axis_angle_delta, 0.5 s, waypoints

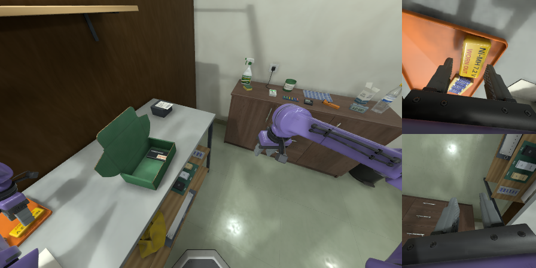R 479 -254 183, 21 0 -98, 0 100 0, 39. L 274 675 44, -31 8 -95, -24 -97 0, 58. Base. Head 0 44. Camera 132 1 621, 72 0 -69, 0 -100 0

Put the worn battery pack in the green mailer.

right position: 0.0 -0.1 0.0
left position: -0.2 0.0 -2.3; rotation: 0.37 -0.93 -0.01 0.1; gripper: 5.5
base: 0.0 0.0 0.0
